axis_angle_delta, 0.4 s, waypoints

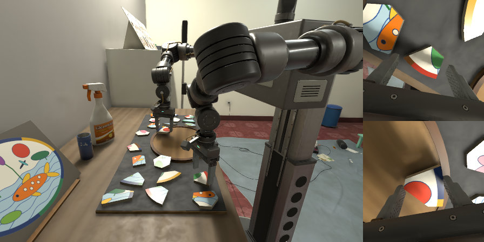R 460 -273 58, 0 0 -100, 86 -51 0, 70. L 384 143 54, 0 0 -100, 21 -98 0, 87. Camera 596 669 449, -23 -91 -34, -97 23 2

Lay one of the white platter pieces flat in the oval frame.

right position: 0.2 0.2 -1.5; rotation: 0.01 0.02 -1.00 0.5; gripper: 6.4
left position: 0.0 0.0 -2.0
